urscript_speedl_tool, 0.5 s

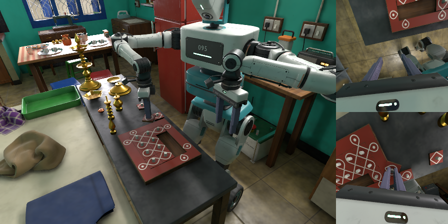R -124 564 846, 1 100 3, 3 -3 100, 12. L 201 488 642, 0 100 0, -45 0 89, 70. Base. Camera 634, -3 55 84, 100 5 0

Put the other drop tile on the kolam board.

speedl(in_tool([-0.072, -0.091, -0.005, -0.02, -0.02, 0.69]), a=5) # right
rq_move(237) # right
speedl(in_tool([0.000, 0.000, 0.000, 0.00, 0.00, 0.00]), a=5) # left
rq_move(116) # left
set_base([0.000, 0.000, 0.000])
